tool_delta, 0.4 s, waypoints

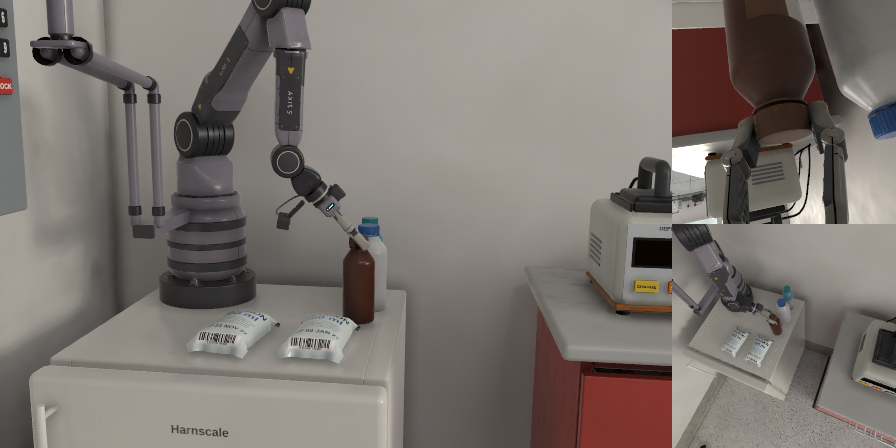R 44 248 1276, 65 75 13, -18 -1 98, 34. Camera 406, 0 17 99, 100 0 0

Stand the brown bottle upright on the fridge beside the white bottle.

R502500503500500500534
